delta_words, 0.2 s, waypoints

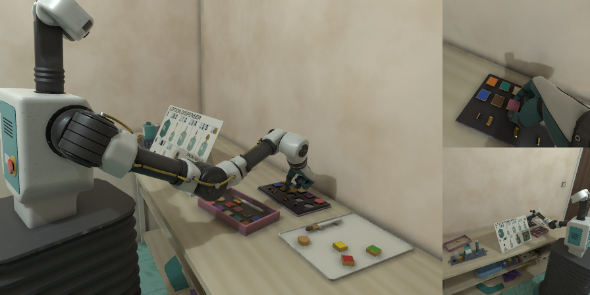R 261 491 1081, -30 92 27, 88 16 44, 12, tips 15 28 124, 15 65 125, 7 45 63, -10 42 56, -22 42 51. Base. Camera 534, 0 30 95, 100 -1 0

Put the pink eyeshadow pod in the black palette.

R down 2 away 1 tipaway 0 close 12t501514496i502486496m500500500r500500500l501500500 B500500500
